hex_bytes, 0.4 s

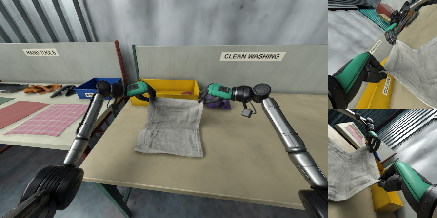R 180 285 466, -40 77 49, -78 -57 26, 0, tips 14 39 125, 19 51 126, 4 50 127, -13 47 122, -28 49 109. L -63 281 487, 50 77 40, -81 58 -10, 0, tips 12 -36 126, 17 -50 125, 4 -50 126, -13 -47 121, -28 -49 109. Base. Head 6 24. Camera 1253, -1 58 82, 100 2 0

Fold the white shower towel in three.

8828F860776F7EA70CFFF80080080080080080080080080080080080080080080088873C5EB8A97C78B8FFF800800800800800800800800800800800800800800800800800800800800
